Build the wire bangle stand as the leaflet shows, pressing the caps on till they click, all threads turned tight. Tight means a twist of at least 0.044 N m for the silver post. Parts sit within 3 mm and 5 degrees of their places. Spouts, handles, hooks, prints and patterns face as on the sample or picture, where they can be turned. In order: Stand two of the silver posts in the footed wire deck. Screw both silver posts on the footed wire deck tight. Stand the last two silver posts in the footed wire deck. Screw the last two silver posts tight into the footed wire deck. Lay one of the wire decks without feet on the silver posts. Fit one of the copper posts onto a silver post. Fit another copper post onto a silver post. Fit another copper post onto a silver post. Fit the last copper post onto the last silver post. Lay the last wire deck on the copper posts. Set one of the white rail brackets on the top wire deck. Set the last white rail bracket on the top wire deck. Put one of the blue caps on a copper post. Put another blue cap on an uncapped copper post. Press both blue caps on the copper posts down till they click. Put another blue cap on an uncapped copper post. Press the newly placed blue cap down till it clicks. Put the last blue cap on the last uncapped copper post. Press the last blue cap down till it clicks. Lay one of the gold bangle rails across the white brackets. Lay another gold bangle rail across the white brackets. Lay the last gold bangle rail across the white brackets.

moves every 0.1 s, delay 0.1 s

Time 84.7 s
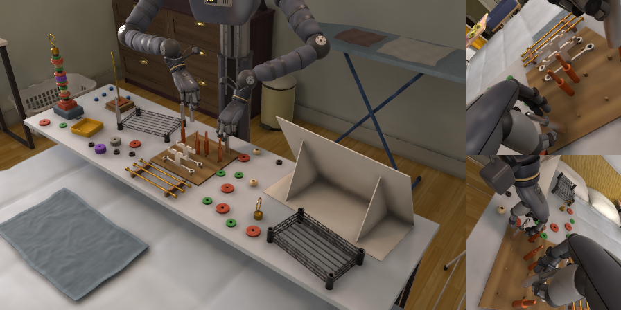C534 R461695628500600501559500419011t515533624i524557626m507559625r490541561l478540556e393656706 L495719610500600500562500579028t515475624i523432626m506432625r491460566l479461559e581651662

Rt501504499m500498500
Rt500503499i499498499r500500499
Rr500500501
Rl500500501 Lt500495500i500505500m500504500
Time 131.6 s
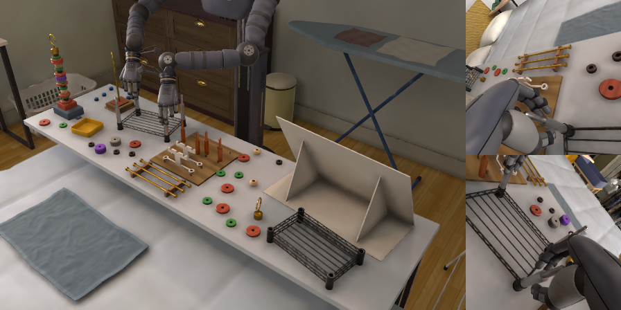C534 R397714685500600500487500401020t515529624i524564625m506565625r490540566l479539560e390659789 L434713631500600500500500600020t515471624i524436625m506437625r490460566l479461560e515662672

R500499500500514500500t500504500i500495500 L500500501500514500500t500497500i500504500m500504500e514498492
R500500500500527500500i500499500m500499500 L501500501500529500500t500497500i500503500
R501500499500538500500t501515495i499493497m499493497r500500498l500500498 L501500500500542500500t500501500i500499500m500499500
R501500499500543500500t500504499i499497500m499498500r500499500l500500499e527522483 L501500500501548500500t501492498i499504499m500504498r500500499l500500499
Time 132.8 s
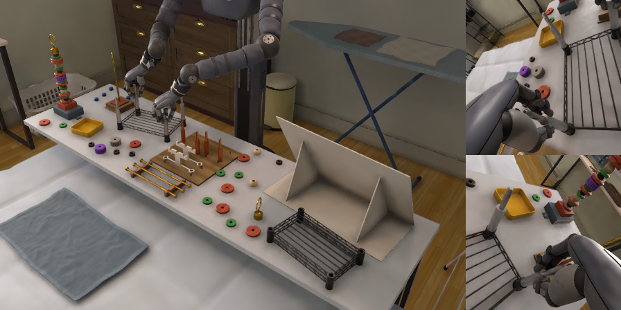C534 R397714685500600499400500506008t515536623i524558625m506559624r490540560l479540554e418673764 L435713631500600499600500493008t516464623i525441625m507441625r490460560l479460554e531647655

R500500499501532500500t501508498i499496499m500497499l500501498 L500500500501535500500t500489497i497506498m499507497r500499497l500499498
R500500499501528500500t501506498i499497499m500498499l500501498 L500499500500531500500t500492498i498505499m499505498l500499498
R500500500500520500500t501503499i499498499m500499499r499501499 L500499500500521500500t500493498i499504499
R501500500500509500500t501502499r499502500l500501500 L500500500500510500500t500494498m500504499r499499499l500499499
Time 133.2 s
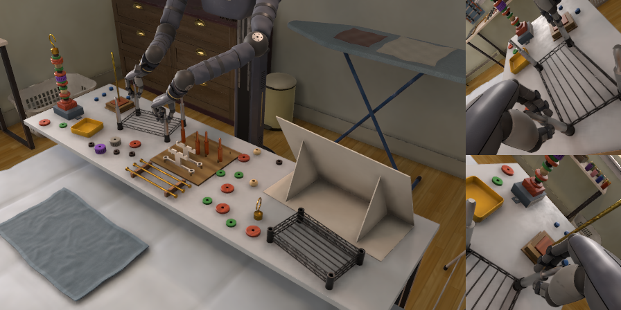C534 R397714684500600500411500545010t515535624i524559625m506560625r490541557l478541552e425671754 L435713631500600500588500452009t516465624i524441625m506442625r490459557l479459552e519646657

Rt501504499i499497499m500498499l500500501 Lt499496499i499503499m500503499l500499499
Rt501509497i499495498m500496498 Lt499497499m500502499r499498500
Rt501514496i499492498m500494498 Lt499496499
R500500500t501512497i499493498r500500499l500500499 Lr500499500
Rt501512496 Lt499494498m500503499
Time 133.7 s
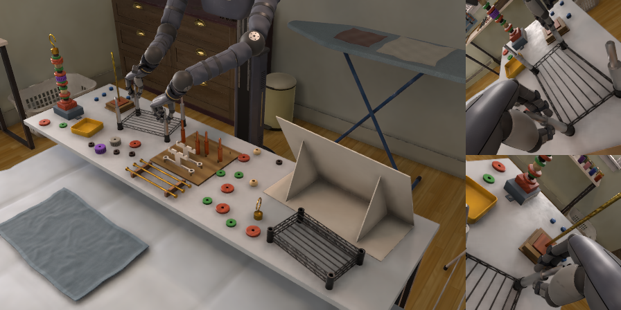C534 R397714684500600500411500547009t515535624i524559625m506560624r490543558l478541552e426671753 L435713631500600500587500450010t516466624i523440625m506441625r490457557l478458551e519646657

Rt501511497r500501498 L501500499t500493498i499504499
Rt501508497i499495498m500496498 Lr500499499
Rt500506498m500497499 Lt500493498i499505498m500505498
Rt500505498i499496498m500498499
Ri499496499
Rt500505498i499497499 Lt500495499i499504499m500503499
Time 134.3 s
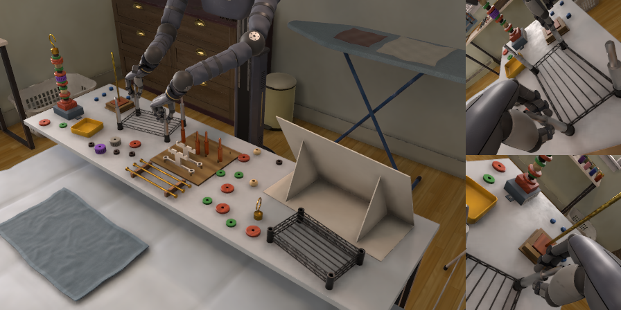C534 R397714685500600500411500546010t515534624i524559625m506560624r490543556l478541551e425671753 L435713631500600500587500450010t516465624i523440625m506441625r490457556l478458551e519646657

Rt500502500i500499500m500499500 L501500500500499500500t500498500i500501500m500501500
R500500501500498500500t500499500i500501500m500501500 L501500500500497500500t500501500i500499500m500499500
R500500501500492500500t500498500i500502500m500502500 L501500501500493500500t500502500i500498500m500498500
R500500501500486500500t500497500i500503500m500504500 L500501501500487500500t500504500i500497500m500497500e516501496
R499500501500478500500t500497500i500504500m500504500e485505521 L500501501500475500500i500497500m500497500
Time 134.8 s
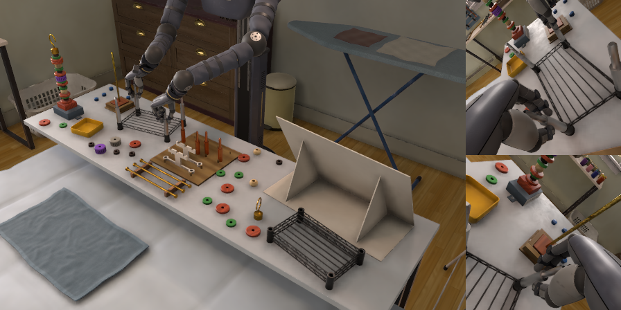C534 R397714685500600500408500539013t515533624i524561625m506561624r490543556l478541551e424672756 L435713631500600500590500457013t516467624i524438625m506439625r490457556l478458551e523646656

R500500500500470500500i500503500m500502500 L500500501500466500500t500502500m500497500
R500500501500466500500t500498500i500503500m500501500r500500503l501499503 L500499501500463500500i500498500m500497500r500501501l500500501e527505500
R501500501500467500500t500498500m500501500r500498506 L500499502500463501500t500501500r500502503l500502504
R500500501499469499500r500499504l501498504 L499499501500464501500t500502500r500501503l500501503
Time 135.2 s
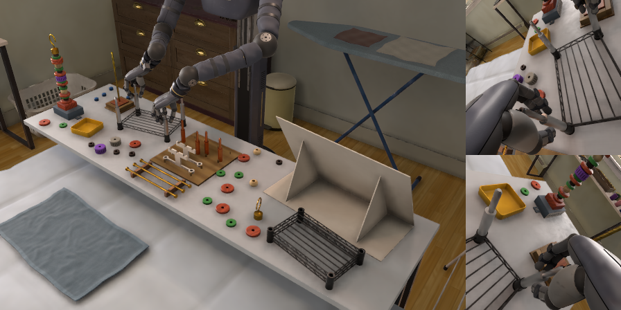C534 R397714685499600500400499497019t515530624i524564625m506564625r490543557l478541552e416674768 L435714631501600500600499504019t516469624i524435625m506436625r490457557l478458551e533648655

R499499500499468499500i500501500r500498505l500499505 L499500501500463500500r500502506l501502505
R499500500500465500500m500501501r500499504e474493528 L499500500500460500500r500501505l501500503
R500500500500463500500r500498503l500500504 L499500500500457500500r500500504l500500503
R500500501499460500500r500499503 L499500499500454500500t500501501r500500502l500500502
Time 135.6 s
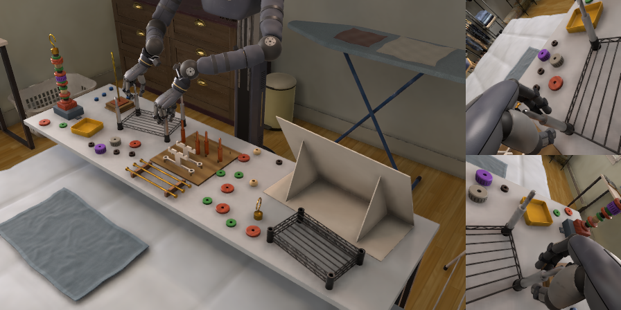C534 R397714685500600501414500450022t515529624i524566625m506566625r490541564l478539558e406671779 L435713632500600500583500556021t515471624i524435625m506435625r490459563l479460556e533653659

R500500501499458499500r500500502l501500501 L499500499500451500500r500500502
R499500501500457499500e468477521 L499500500500450500500l500500501
R498499500500459499500 L499500500500454499500r500500502l501500501
R498499500499466500500 L500501500500463499500e466503514
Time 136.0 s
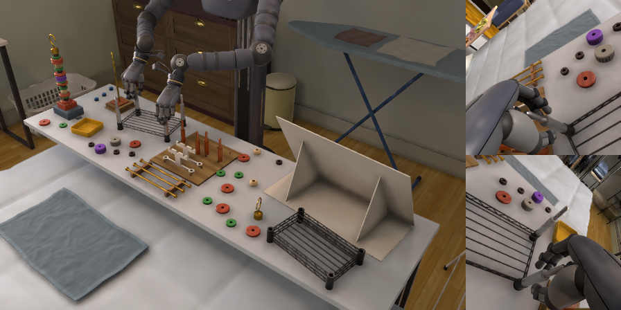C534 R397714685500600501459500409022t515529624i524566625m506566626r490540566l479539559e393663788 L435713631499600500528500596022t515472625i524435625m506435625r490459565l478460558e521661667

R499499499499477500500 L500501500500475499500
R500499499500489499500 L501500500500487499500l500501501
R500499499500497499500
L501500500
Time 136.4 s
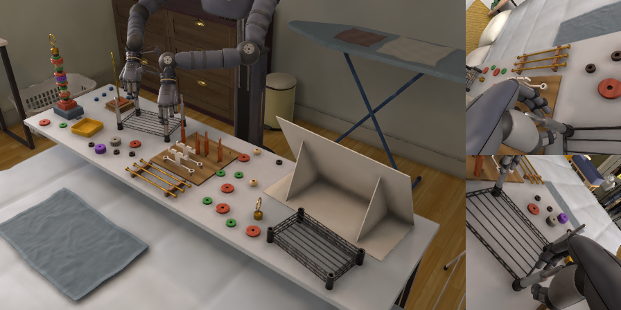C534 R397713685500600500486500401022t515529624i524566625m506566626r490540566l479539559e390659788 L435713631500600500497500600022t515472625i524435625m506435625r490459566l479461559e514660670

hold
hold
hold
hold
L499500501
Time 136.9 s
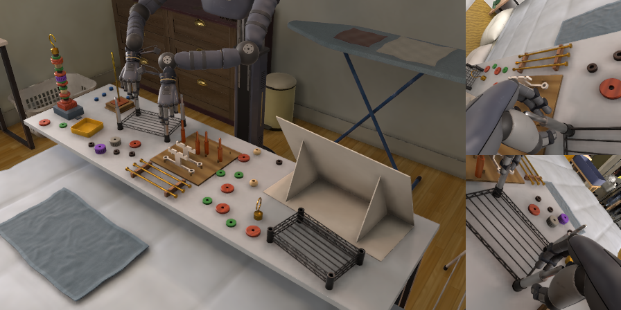C534 R396713685500600500486500401022t515529624i524566625m506566626r490540566l479539559e390659789 L435713631500600500497500600022t515472625i524435625m506435625r490459566l478461560e514660670

hold
hold
L500499500
Rt500501501i500498500m500497500 Lt500496500i500503500m500503500
Rt500503501i500496500m500495500 L501500500500501500500t500494500i500505500m500505500
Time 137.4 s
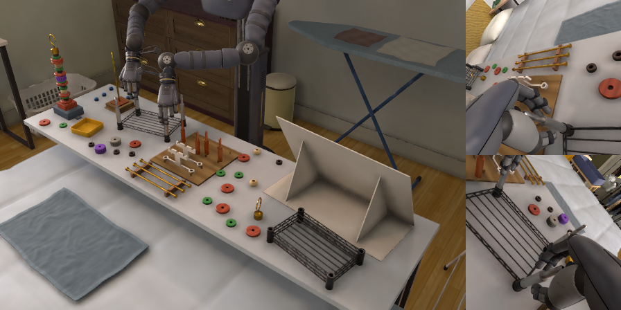C534 R397714685500600500486500401022t515529624i524566625m506566626r490540566l479539559e390659789 L434713632500600500497500600022t515472625i524435625m506435625r490459566l478461560e514660670

R500500500500502500500t500504500i500496500m500494499 L501500500500502500500i500505500
R500500500500506500500t500503500m500499500 L500500500500506500500t500491498i500504499m500504499r500500499
R501500500500512500500t501509497i499496499m500496498r500500499 L500500500500512500500t500499500i500502500m500502500r500501500
R501500500500524500500t502520493i498491497m500491496r500500497l500500498 L501500500500526500500
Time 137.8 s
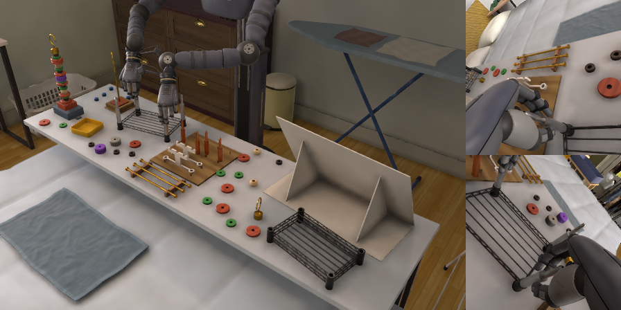C534 R396714685500600500480500402014t515532624i524562625m506561625r490540566l479539559e391660789 L434713632500600500504500600011t515466625i524440625m506439625r490459566l478461560e517660669

R501500499500536500500t504530487i498486495m499486493 L501500500500541500500m501501500
R501499499500543501500i498486495m499487494r500500497l501500497 L501500500500549500500e538488479
R501499498500545501500i498487495r500500497e529520476 L501501500500550500500t499498499
R501499498500543500500t503525490i498488496l501501498 L501500500501548501500
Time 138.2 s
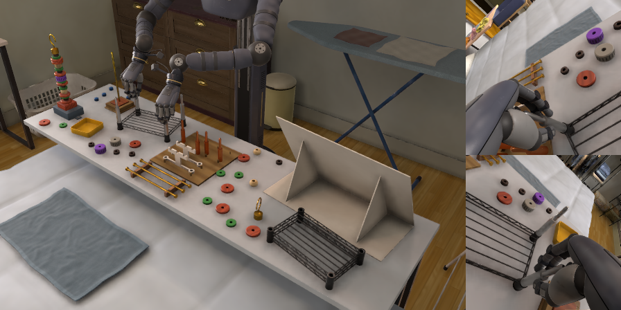C534 R397714685500600500433500425008t515536623i524559625m506559624r490540563l479539557e402669783 L435713632501600499559500581012t515467625i524440626m507440626r490460566l478461560e530656661

R500499498500540500500t503521491i498490496m500490495r500500497l500500498 L501500500501545500500m500502500
R501499499501537500500t503518493i498492497m500491496l500500498 L501500499501541500500m500502499
R501499499501534500500t502513495i499494498m500493497r500501497l500500498 L501500499501537500500
R501499499501532500500t502510496i499495498m500495498r500501497l500501498 L501500499500535501500t500498499e493485491
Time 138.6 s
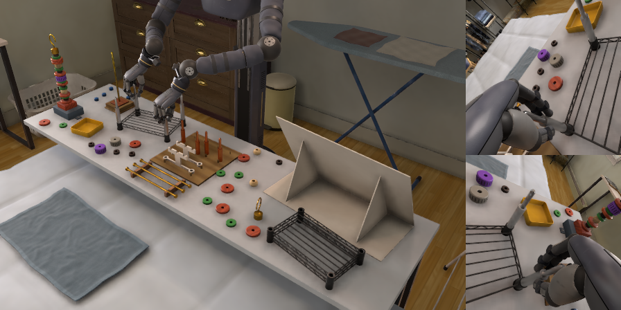C534 R397714685500600500404500473008t515536623i523560625m506559624r490540560l479540554e413674771 L435713632501600500595499530012t515467624i524440626m507440626r490460566l478461560e534648655

R500499499500531500500t501509497i499496498l500501498 L501500499500535501500
R500499499500531500500r500501498l500501498 L500500499500536500500i500501499m499502499
R501499499501531500500t502513496i499494498m500494498e516493471 L500500499500537500500i500501499
R501499499501530500500t502517494i499492498m500493497r500501499l500501499 L500500500500533500500
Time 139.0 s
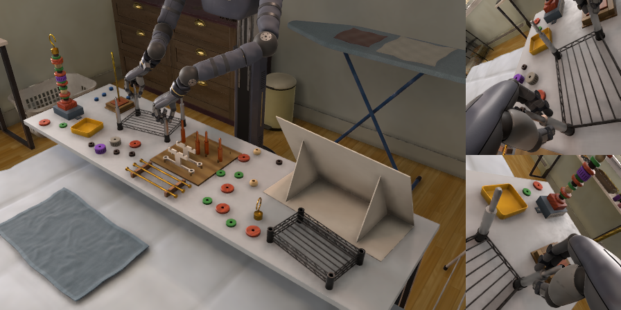C534 R397714685500600499402501519009t515535623i523560624m506559624r490541557l478541552e422673759 L435714631500600499598500479012t516467624i524440625m506440625r490460566l478461560e526645655

R500499499500527500500m500492497r499501499 L500499500500528500500t499498499i500502499
R500500500500517500500t501512496i499494498m500494497e504492485 L500499501501519500500t500492498i499505499m500504499r500499498l501499498
R500499500500507501500r500501499 Lt501485495i498508498m500507497r500500497
L500500501500502499500t501479493i498510497m500509496l501500497
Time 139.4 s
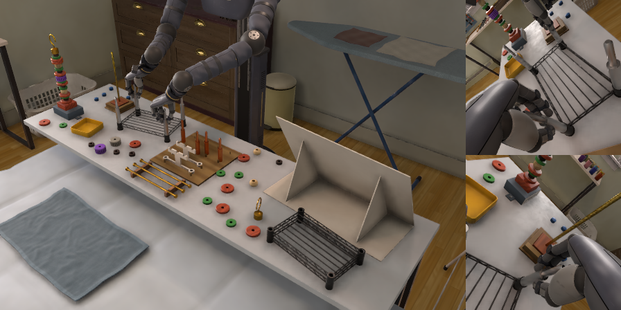C534 R397714684500600500413500549009t515535623i524560625m507559625r490542556l478542551e424670752 L435714631499600500585501447010t516466624i524441625m506441625r490460565l479461559e517644656

Rt501511497m499495498r500501500 Lt501481493i498509497r500500497l501500497
Lt500485495i499507498m500507497r500500497
Lt500488496i499506498m500506498r500500497l500500498
Lt499491497i499505498m500504498r500500497l500500498
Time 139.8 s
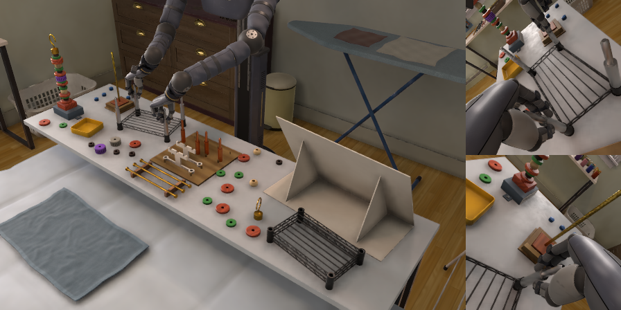C534 R397714684500600500413500549009t515535624i524560625m506559625r490543556l478542551e424670752 L435714631500600500585500447008t516465624i524442625m506441625r490460562l479461555e517644656

Rt502510497i499495499 Lt499493498i499503499m500503499l500500498
R500498501 Lt499496499i499502499m500502499r500499497l500499498
hold
Rt501509497m500496498 Li500502500r500498499l500499499
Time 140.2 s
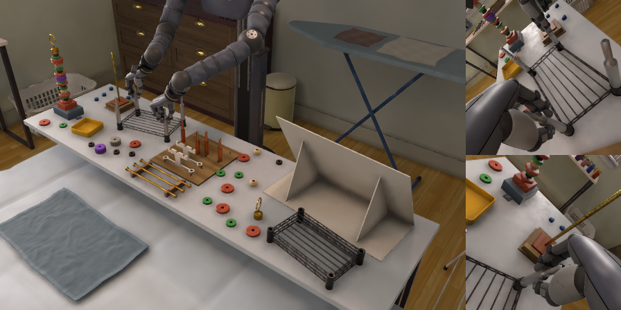C534 R397714684500600500413500549009t515535624i524560625m506559625r490543556l478542551e424670752 L435714631500600500585500447010t516466624i523441625m506441625r490460559l479460553e517644656

Rt501508497i499496498 Ll500499500
Rt501507498m500497499
Rt500505498i499498499m500498499 Lt499497499i500501499m500501499
R500499500500499500500t500501500i500499500m500499500 L500500500500499500500t500499500i500500499m500501500
R500499500500497500500t500499500i500501501m500501500 L500500500500497500500t500501500i500499500m500499500r500501500l500501500
R500499501500491500500t500498500i500502500m500503500 L500499501500492501500t500503500i500497500m500498500
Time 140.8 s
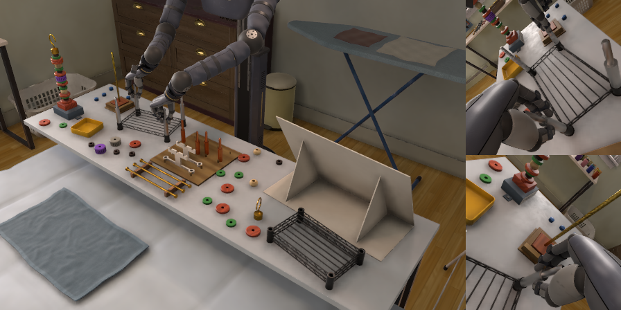C534 R397713684500600500412500548011t515534624i524561625m506559625r490543556l478542551e424670753 L435714631500600500585500447011t516467624i524441625m506440625r490458558l478459553e517644656

R499499501500485500500t500497500i500504500m500504500 L501500501500484500500t500504500i500496500m500496500
R499500500500477500500t500497500i500504500m500504500 L500500500500474500500t500504500i500495500m500495500
R500500500500471500500 L500500500499466500500e531499493
R501500501500469499500t500498500r500499502l500499501 L500500501500464500500r500500502l500500502e528501496
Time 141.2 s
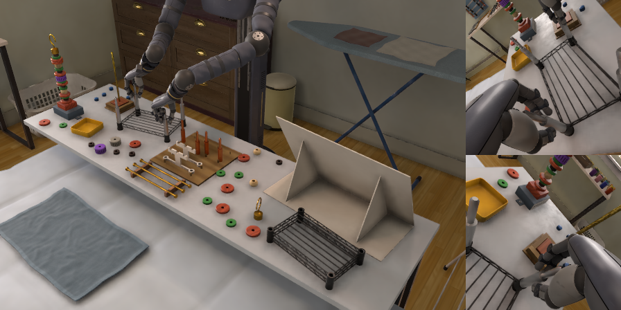C534 R396713684499600500403500524018t515531624i524564625m506564625r490543556l478542551e419672761 L435714631501600500597499474020t516471624i524436625m506436625r491459558l478460553e528645654

R500500501500469499500t500498500m500501500r500500504l500500503 L500499502500464501500t499501500e521510502
R500500501500470500500r500499504l500499504 L499499502500464501500r499499504l501501505
R500500500500469500500r500497504l501497504e477497527 L499499501500463500500r499500504
R500500500499467500500r500497504l501498505 L499500500500461500500l501501504
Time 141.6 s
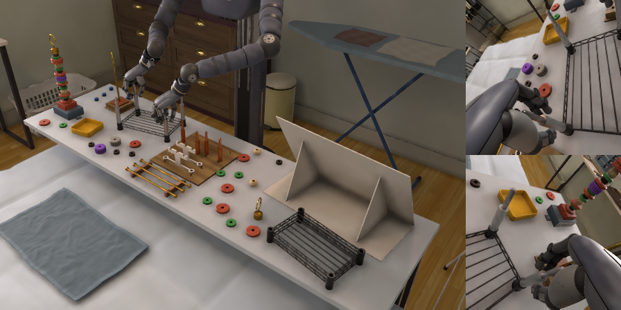C534 R396713685500600500401500484021t515529624i524565625m506565625r490543559l478541554e413673769 L435714632500600500598500519022t515472624i524435625m506435625r490459560l478460555e534648655

R499499500499465500500m501501500r500498504 L499500499500458500500r500500502
R500500501500462499500r500500502 L499500500500454500500r500500502
R500500501500459499500r500500502l500500502e470482526 L499500500500450500500l500500501
R499500500499457499500r500500502 L499500500499449500500
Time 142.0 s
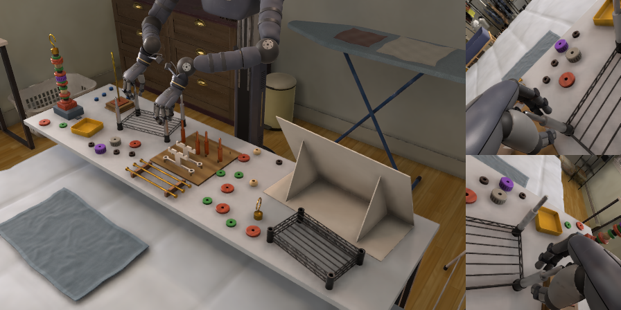C534 R397713685500600501427500431022t515529624i524565625m507566625r490540564l478539559e400668783 L435713632500600501563500578022t515472624i524435625m506435625r490459565l479461559e529657663

R499499500499458499500 L499500499499451499500r500501501
R499499500499465500500 L500501500500460499500
R499499500499475500500 L501501500500472499500
R499500500500487499500 L501501500500485499500
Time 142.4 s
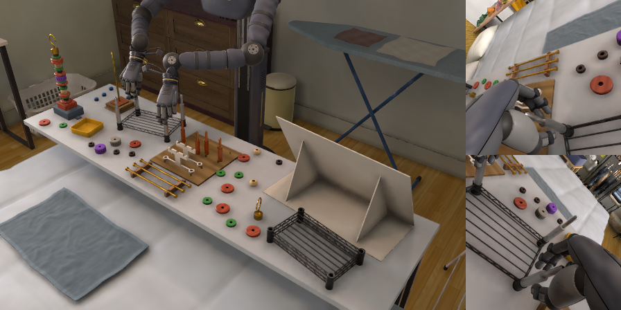C534 R397713685499600500475500403022t515529624i524565625m507566625r490540566l478539560e390659788 L434713632499600500504500600022t515472624i524435625m506435625r490460566l479461560e515661670

hold
R500500500500499500500
hold
hold
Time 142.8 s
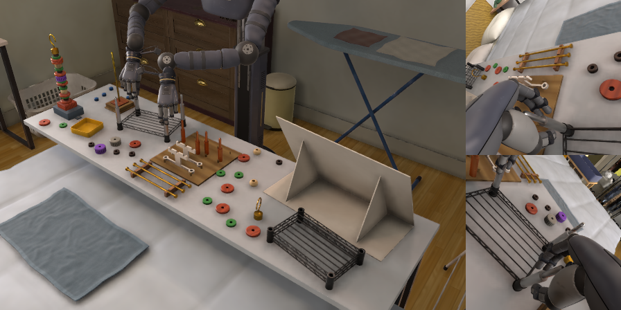C534 R396713685500600500483500402022t515529624i524565625m507566625r490540566l478539560e389659788 L434713631500600500496500600022t515472624i524435625m506435625r490460566l479461560e514661671

hold
hold
R501500499
hold
hold
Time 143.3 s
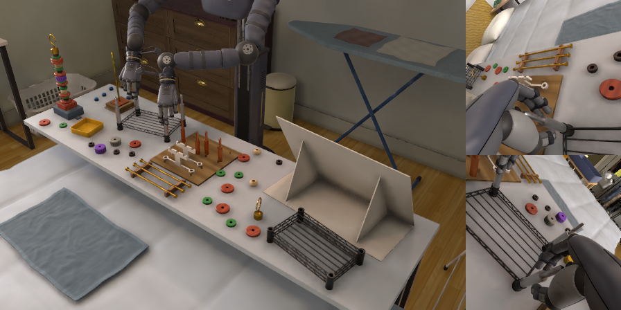C534 R397713685500600500482500402022t515529624i524565625m507566625r490540566l478539560e390659788 L434713631500600500496500600022t515472624i524435625m506435625r490460566l479461560e514661671

Ri500499500 Lt500499500i500501500
R500500500500501500500t500504500i500495500m500496500 L500500500500501500500t500495500i500505500m500504500
R500500500500503500500 L500500500500502500500
R501500500500508500500i500496500m500495500 L501500500500507500500t500495500i500504500m500504500
R501500500500514500500t501502499i500498499m500499499 L501500501500514500500t500495498i499502499m500502499
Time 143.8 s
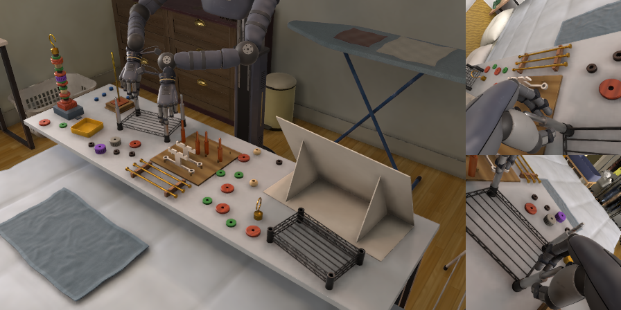C534 R396713685500600500479500402015t515531624i524561626m507563625r490540566l478539560e391660788 L434713631500600500499500600014t515468624i524439625m506438625r490460566l479461560e515661670

R501500500500524500500t502515495i499492497m499494497r500501498l501500498 L501500500500526500500t501485495i498507497m500506497r500499498l500499498
R501500499500534500500t503527489i498486495m499488494r500500497e520518489 L501500500500537500500t502479492i498511497m500510496r500500497l501500497e532494483
R502500499500539500500t505535483i497482493m499484493l501501497 L501499500500542500500t502477491i498512496m500511495l501499497
R501499499500540500500t506535482i496482492m499484492r500500497 L501499499501543501500t502471486i498515494m499514493r500500497l501499497
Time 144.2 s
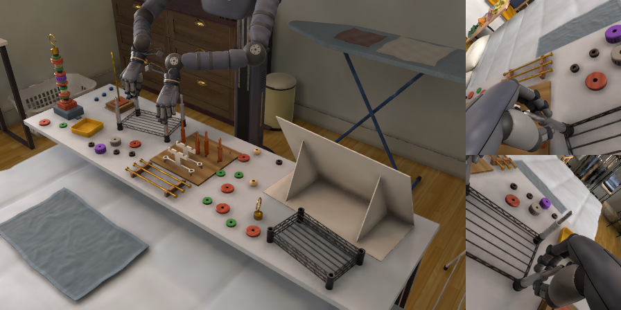C534 R397714685500600500443500418008t514535623i524557624m506560624r490540564l479539558e398667784 L435714632501600499540500592008t517464623i523441625m506440624r490460564l479461557e526659664

R500500499501540500500t507533484i496484493m499484493r500500497l501500497 L501499500501543501500t500474488i498513494m499512494r500500497
R500500499501540500500t507528487i496487495m499486494l501500498 L500499500500543500500t499479491i498511496m500510496l500500498
R500500500501539501500t508523491i498490496m499489496r500500497l500500498e525507469 L500499500500542500500t497482493i498510496m501508496r500500497l500500498
R500500500501537501500t508517494i498494498m499491497l500500498 L500499500501540500500t494486495i498509497m501505498l500500498
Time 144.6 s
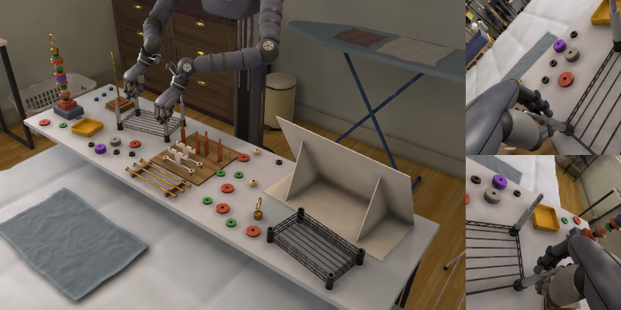C534 R397713684501600500410500456007t511536623i524556624m507560624r490540561l479539555e408672776 L435714632501600500582500557006t520463623i524441625m505441624r490460561l479460555e533654659

R500500500501533500500t509510497i499497499m499494498r500501497l500500498 L500499500501534501500t490489496i499507498m500503499r500499497l500499498
R500500500500528500500t511506499i499500500m500496498l500501498 L499499501500528501500t487492497i499507498m500501500l500499498
R501500501500517500500t511504500i500502501m500496499l500501498 L500499501500518500500t487494497i499506498m501498500r500499498l500499498
Rt511502500i500503501m500497499r499501499 L500499501500508500500t487496499i499505499m501497501r500499499
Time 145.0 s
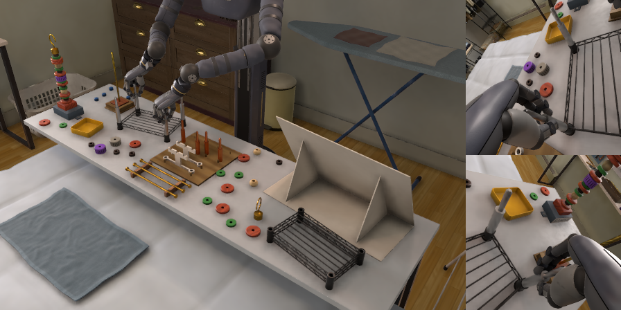C534 R397713684500600499400500506008t510536623i523555624m506562625r490541558l479540553e418673763 L435714631500600500600500508005t525462623i524439625m505444623r490459558l478459552e532648655

R500500501t507504499i500501500m499493497r499502500l500501499 Lt487498499i499506498m501496501r500499499l500499499
Rt503505499m499492497r500502499 Lt486497499i499509497m501497501r500499499
Rt501507498i500498499m499491497 Lt487498499i500506498r499499499
R500500500500501500500t501513496i499496499m500490496r500501499 Li499507498r499499499
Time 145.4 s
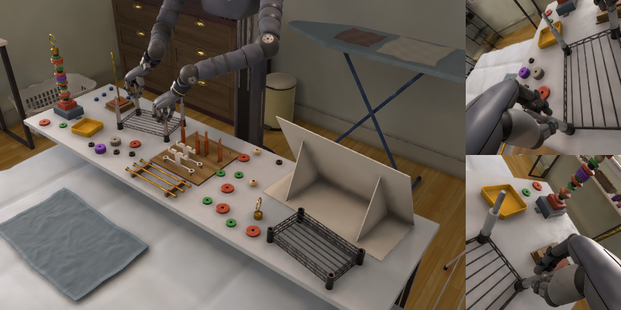C534 R397713684500600500400500508008t517535623i523556624m506562625r490542557l478541552e418673763 L435714631500600500600500505005t525462623i523439625m505443624r490458556l478458551e532648655

Rt501513495 L501499501m501497501
Rm500490496 L502499502i499507498
Rt500511497i500499500m500492497 Lr500499500
Rt500509497
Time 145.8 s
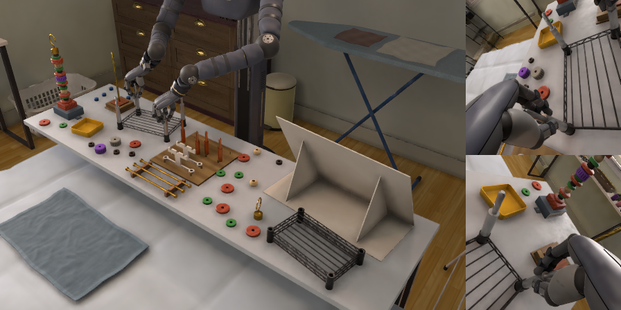C534 R397714684500600500400500509006t517536623i523554624m506561625r490543556l478541551e418673763 L435714631500600500600500505006t525462623i524439626m505443624r489457556l478458551e533648655

Rt499508498i501500500
Rt499506498i500501500m499494498 Lt487499499
R501500501500499500500t499504499m499496499 Lt493499500i499504499m501498501
R501500502t500501500i499500500m500499500 L500498501500500500500t499500500i500501500m500499500
R500500503500496500500t500499500i500501500m501501500 L500498502500497500500t500501500i500499500e502497498
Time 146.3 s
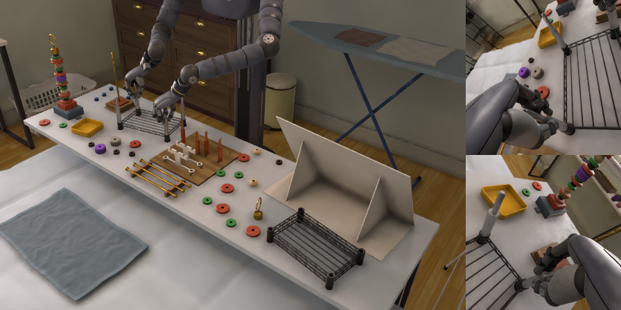C534 R397713684500600500400500508008t517535624i523555624m506562625r490543556l478541551e418673763 L435714631500600500600500506006t526462623i524439626m506443624r490457556l478458551e533648655

R500500503500491500500t500498500i500502500m501502500 L500499503500491500500t499503500i500497500m500497500e504498498
R500500503500483500500t500497500i500504500m500504500 L500500503500484500500t498504500i500496499m500495500e505506503
R500500503500471500500t500496500i500504500m500504500 L499500503500473500500t499504500i500496500m500495500e505521514
R500500502500462500500i500504500 L499499502500464500500m500496500e502529521
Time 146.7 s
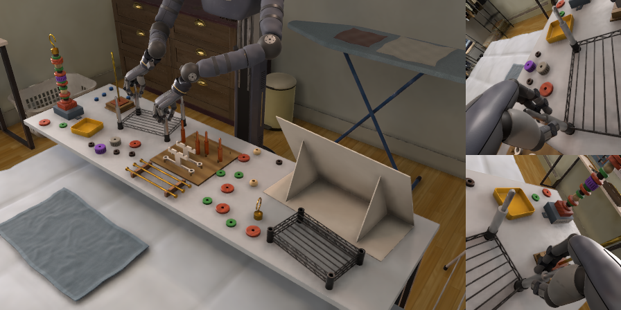C534 R397714685500600500402500482014t517532624i523558624m507565625r490543556l478541551e413673770 L435714632500600500596500529013t525466623i524435625m505439623r490457556l478458551e535651657

R499500501500455499500m500500499 L500499501500457500500i500499500
R500499500499450499500t500499500m500499500r500500501e463484536 L500500500500452500500t500501500
R500499500499455500500t499498500i500504501r500499502l500499502 L499500499499457500500
R499499500499466500500r500497504l501498505 L499500499499467500500t495503501m500499501r500502503l501502503
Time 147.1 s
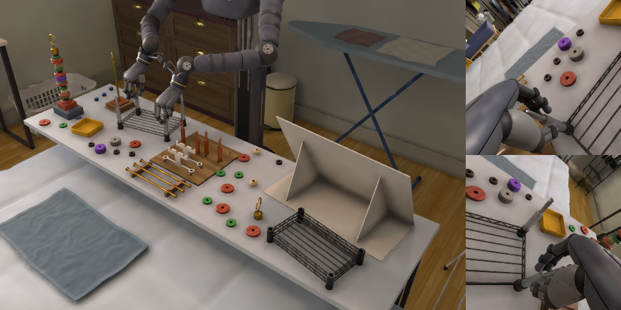C534 R397714686499600501433500426018t517530624i523561625m507566625r490543557l478541552e399668784 L435713633500600500561500580016t525467623i524434625m505437624r490457556l478458551e530661666

R500499500499480499500t498498500i501504501r500498506 L500500499499480500500t493504501m501498501r500501503l500501503
Rr500499503l500499503 L501500499500491499500t492504501r500502506l500501504
Rr500500502l500500502 Lm501498501r500501503l500501502
Rr500500502l500500502 L501500500500500500500t497502500r500500502l501503504
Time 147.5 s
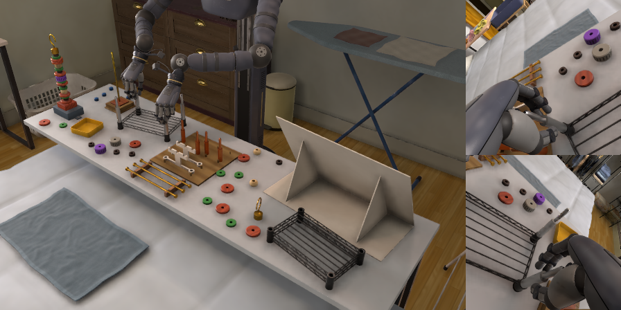C534 R397713686500600500447500415021t515529624i524565625m507565625r490541562l478539556e396665787 L435713632500600500545500589021t517471624i524434625m506435625r490459561l478460555e526663668

R500500500500500500500r500501503 Lt498501500r500500502l501502503
Ri500498500m500498500r500500504l501500502 Lt498499500i500501500m500501500r500501505l501500504
Rt500504501i500495500m500495500 Lt499496500i500504500m500505500
Ri500495500 L500500500500502500500
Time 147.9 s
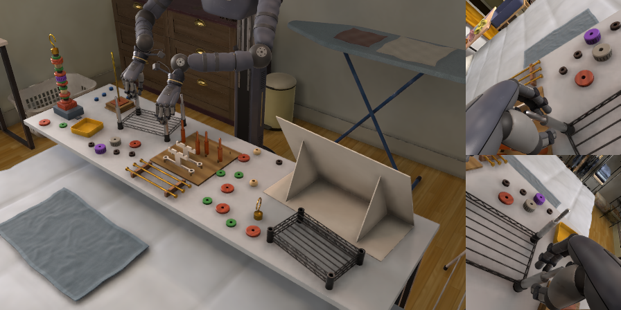C534 R397713686500600500448500415019t515529624i524563626m507564625r490541566l479539559e396665787 L435713632500600500545500589020t515470624i524435625m506436625r490460565l479461559e526663668

Rt500504500i500496500m500496500l500500501 L500500500500506500500t500496500i500505500m500504500l500500501
Rt500506498i499496499m499497499r500500499 L500499501500511500500t499500500i500501500m500501500
Rt501513496i499493498m499493497r500500497l500500498 L500500501500522500500t501489496i499506498m499506497r500499498l500500499
Rt501516494i499492497m499492496 L500500500500535500500t502477491i498511496m499512494r500500497l501500497
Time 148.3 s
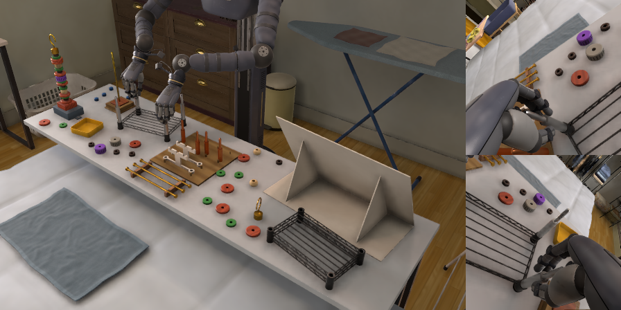C534 R397714686500600500447500415011t515533624i523558625m506560625r490540565l479539559e396665787 L435713633500600500560500580012t515466624i524439625m506439625r490460566l478461560e530661666

Rt501517494i499493497m500491496r500500497l501500497 L501500500500541500500t503472488i497514495m499515493
Ri499494498r500500497l501501497 L501499500500543500500t502478491i498511496m500511495r500500497l501499497
Rr500500497 L500499500500542500500t499480492i498512496r500500497
Rt501515495i499495499r500500497l500500498 L500499500501539500500t496482493m500508496l501500498
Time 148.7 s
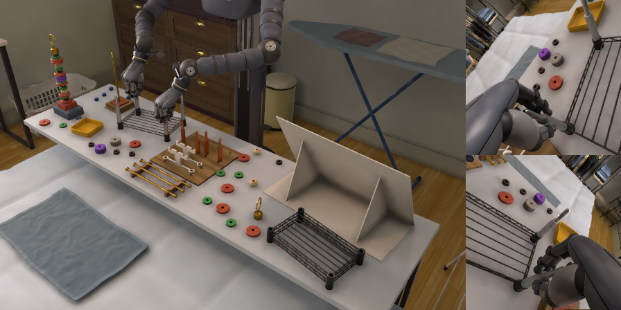C534 R397714686500600500447500415008t515534624i524556624m507560625r490540562l479540556e396665787 L435714632501600499593499538007t520463623i523439625m505443624r490460563l479460556e534656660

R500499499t501514496i499496499m499492497r500500497l500500498 L500499500501538500500t493483493i498512496m500506497r500500497l500500498e489482489
Rt501512496i499497499m499494498l500500498 L500499500500538500500t491484494m500504498l500500498
Rt500510497i499498499m499495498r500501497l500501498 L500499500500537501500t489486494i499511496m501502499r500499497l500500498
Rt500506499i500500499m500497499l500501498 L500499501501533501500t486489495i500509497m501500500r500499497l500499498
